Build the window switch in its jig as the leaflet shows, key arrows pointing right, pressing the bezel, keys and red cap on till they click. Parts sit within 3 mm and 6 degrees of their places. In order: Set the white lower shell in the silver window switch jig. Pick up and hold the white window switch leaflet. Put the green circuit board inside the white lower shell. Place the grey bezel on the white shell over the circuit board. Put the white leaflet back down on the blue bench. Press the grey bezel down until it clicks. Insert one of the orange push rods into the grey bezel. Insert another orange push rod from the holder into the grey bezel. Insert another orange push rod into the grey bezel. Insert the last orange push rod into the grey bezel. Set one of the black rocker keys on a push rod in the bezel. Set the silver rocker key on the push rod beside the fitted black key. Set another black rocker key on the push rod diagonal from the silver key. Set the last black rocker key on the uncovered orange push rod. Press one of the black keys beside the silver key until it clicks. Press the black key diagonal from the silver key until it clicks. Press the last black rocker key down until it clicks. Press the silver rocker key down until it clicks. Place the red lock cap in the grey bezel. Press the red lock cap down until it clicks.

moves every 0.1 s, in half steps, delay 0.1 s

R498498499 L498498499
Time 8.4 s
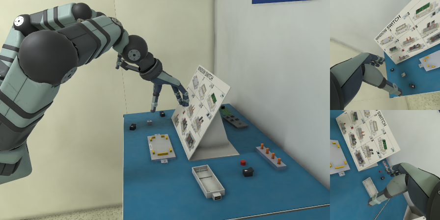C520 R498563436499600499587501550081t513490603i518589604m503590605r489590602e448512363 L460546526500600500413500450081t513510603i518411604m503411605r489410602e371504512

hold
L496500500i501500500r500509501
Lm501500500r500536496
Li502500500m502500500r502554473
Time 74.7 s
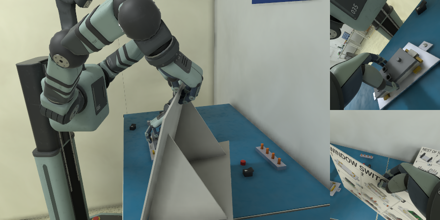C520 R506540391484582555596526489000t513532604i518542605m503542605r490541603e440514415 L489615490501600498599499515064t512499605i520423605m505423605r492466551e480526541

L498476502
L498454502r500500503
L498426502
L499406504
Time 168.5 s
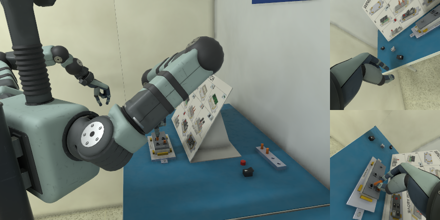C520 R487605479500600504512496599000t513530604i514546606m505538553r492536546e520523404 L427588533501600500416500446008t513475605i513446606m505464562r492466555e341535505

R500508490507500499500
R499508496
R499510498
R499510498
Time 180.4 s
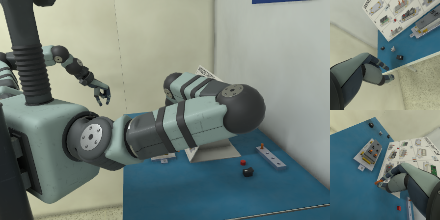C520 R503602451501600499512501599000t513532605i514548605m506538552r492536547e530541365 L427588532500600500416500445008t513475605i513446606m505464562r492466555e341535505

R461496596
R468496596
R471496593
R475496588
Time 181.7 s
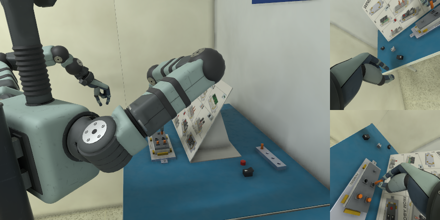C520 R491605489500600500512500599000t513532605i514548605m506538552r492536547e522530411 L427588533501600500416500446008t513475605i513446606m505464562r492466555e341536505

R500498497
R502498496
hold
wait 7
R500500497503498500500
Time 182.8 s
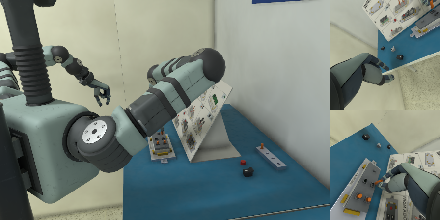C520 R491605489500600500512500599000t513532605i514548605m506538552r492536547e522530411 L427588533501600500416500446008t513475605i513446606m505464562r492466555e341536505

R502500496504498499500
R503502495506500498500
R503504495507500499500
R502506496507500499500
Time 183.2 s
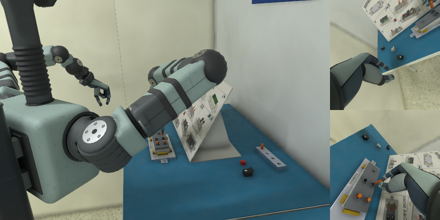C520 R492605489501600503512497599000t513532605i514548605m506538552r492536547e523531410 L427588533501600500416500446008t513475605i513446606m505464562r492466555e341536505

R502508496
R500510497
R500510497
R500510497
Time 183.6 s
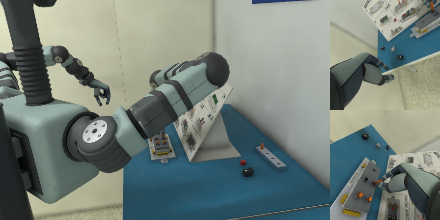C520 R492607489501600506512494599000t513532605i514548605m506538552r492536547e524532409 L427588533501600500416500446008t513475605i513446606m505464562r492466555e341536505

R500510497
R499510498
R499510498
R500510497
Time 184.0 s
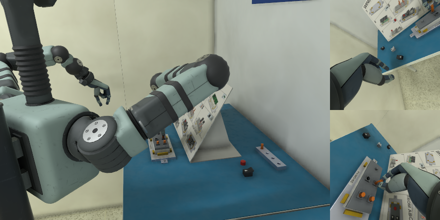C520 R492610489501600506512494599000t513532605i514548605m506538552r492536547e525534410 L427588533501600500416500446008t513475605i513446606m505464562r492466555e341536505

R500510497
R500510497
R500506497
R499502498
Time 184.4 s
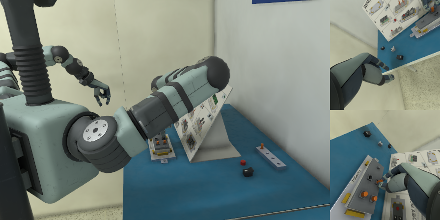C520 R492612489501600506512494599000t513532605i514548605m506538552r492536547e525535410 L427588533501600500416500446008t513475605i513446606m505464562r492466555e341536505

hold
hold
Rt501508497i501492497
Rt501504499i501496499
Rt500499500i500501500
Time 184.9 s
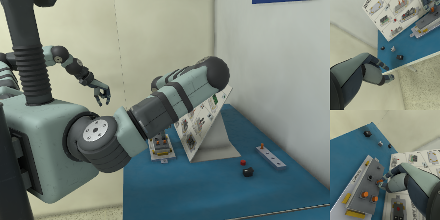C520 R492612489501600506512494599000t513532605i513548605m506538552r492536547e525535410 L427588533501600500416500446008t513475605i513446606m505464562r492466555e341536505

hold
Ri500501500
Rt500499500i500501500
Rt500498500i500502500
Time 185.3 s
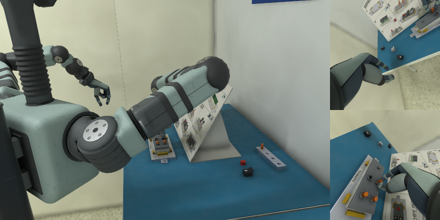C520 R492612489501600506512494599001t513530605i514550606m506538552r492536547e525535410 L427588533501600500416500446008t513475605i513446606m505464562r492466555e341536505

Rt500494500i499505500m500500501r500499501
Rt500495500i499504500m500497503r500499504
Ri499502500m500497505r500498506
Rm500499504r500499506
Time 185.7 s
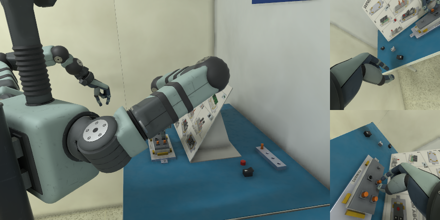C520 R492612489501600506512494599007t513525605i513554606m506537554r492535549e525535410 L427588533501600500416500446008t513475605i513446606m505464562r492466555e341536505

R500486497m500500504r500500504
R500466497r500500503
R501438494
R500414490m500500502
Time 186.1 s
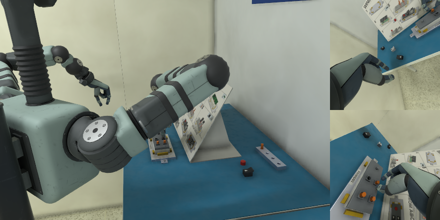C520 R492609489501600506512494599008t513525605i513554606m506536558r492534554e524533409 L427588533501600500416500446008t513475605i513446606m505464562r492466555e341536505

R505414471t500498500i500501500e497466454
R513432442m500500502
R523462416
R528488399m500500502
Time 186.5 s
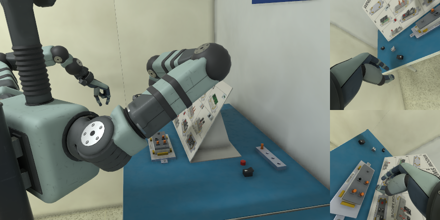C520 R494591481501600506512494599010t513523605i513555606m506536561r492534555e525526393 L427588533501600500416500446008t513475605i513446606m505464562r492466555e341536505

R529504391498500501500m499501501
R529508391
R537506395497500500500m500501501
R549506403e510588393
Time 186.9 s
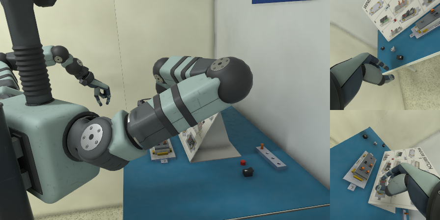C520 R500591460501600506512494599010t513523605i513555606m505536562r492534555e528532374 L427588532501600500416500446008t513475605i513446606m505464562r492466555e341536505

R562506414e502600405
R579506426496502501500e492590415
R592504446
R601502467
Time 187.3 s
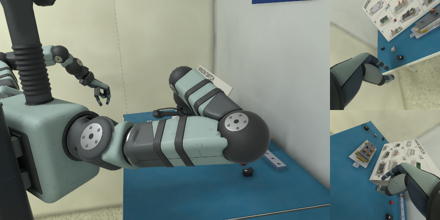C520 R516593440500600504512496599010t513523605i513555606m506537563r492534555e527555349 L427588532501600500416500446008t513475605i513446606m505464562r492466555e341536505

R607500488497500500500
R608500502
R607498510
R607498513
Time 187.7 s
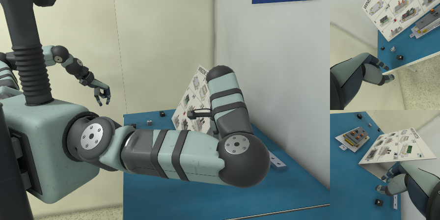C520 R536593438500600503512497599010t513523605i513555606m506537563r492534555e527557349 L427588532501600500416500446008t513475605i513446606m505464562r492466555e341535505

R606498516499500498500
R606498522
R600500536
R590504554500502500500
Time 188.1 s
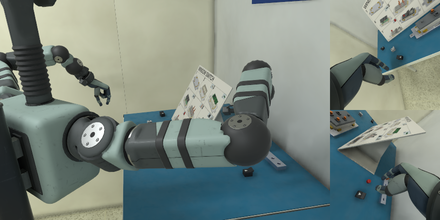C520 R563593442500600502512498599010t513523605i513555606m506537563r492534555e531549362 L427588532500600500416500446008t513475605i513446606m505464562r492466555e341535505

R575506573
R562508586
R549518589499500498500
R540532583
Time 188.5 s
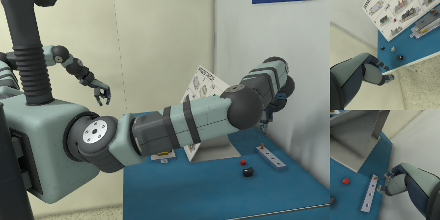C520 R579596459499600501512499599010t513523605i513555606m506537563r492534555e533543387 L427588532500600500416500445008t513475605i513446606m505464562r492466555e341535505

R527546560
R515556532500502500500
R507550509
R502536499
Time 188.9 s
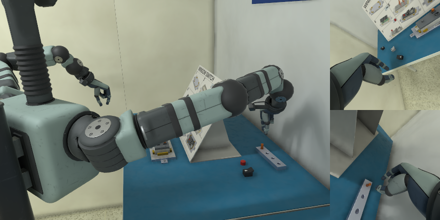C520 R584605470499600500512500599010t513523605i513555606m506537563r492534555e533548399 L427588533501600500416500445008t513475605i513446606m505464562r492466555e341536505

R498518497
R496506498
hold
hold
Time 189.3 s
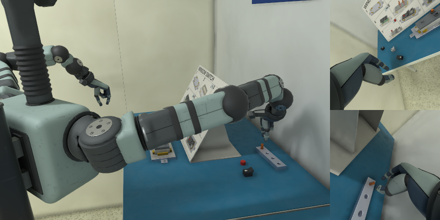C520 R584611470500600500512500599010t513523605i513555606m506537563r492534555e533551399 L427588532501600500416500446008t513475605i513446606m505464562r492466555e341536505

hold
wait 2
R496498498
hold
hold
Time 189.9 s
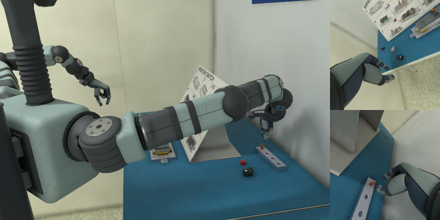C520 R584611470500600500512500599010t513523605i513555606m506537563r492534555e533550399 L427588532501600500416500446008t513475605i513446606m505464562r492466555e341535505

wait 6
R494508499
R493518501499500498500
R493526501
R496528501
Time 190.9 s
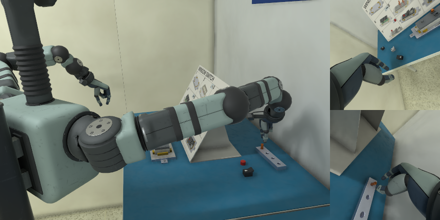C520 R583613471500600500512500599010t513523605i513555606m506537563r492534555e534552398 L427588532501600500416500446008t513475605i513446606m505464562r492466555e341535505

R499524498
R499516498
R498508497
hold
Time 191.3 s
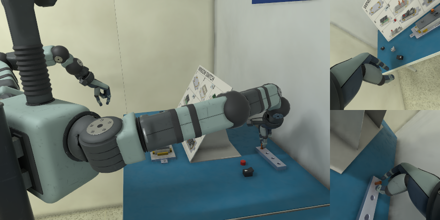C520 R583618471500600500512500599010t513523605i513555606m506537563r492534555e534554398 L427588532500600500416500446008t513475605i513446606m505464562r492466555e341535505

hold
Rt500503500i500497500
Rt500506500i501494500
Ri501493500
Rt500506500i501493500
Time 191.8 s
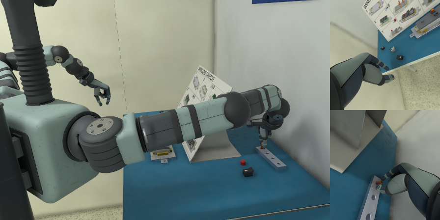C520 R583619471500600500512500599007t513525605i513553606m506537563r492534555e534554398 L427588532501600500416500446008t513475605i513446606m505464562r492466555e341535505

Rt500506500i501493500
Rt500506499i501493499
Rt500504498m500500499
Rt501508497i501491496m500500497r500500498
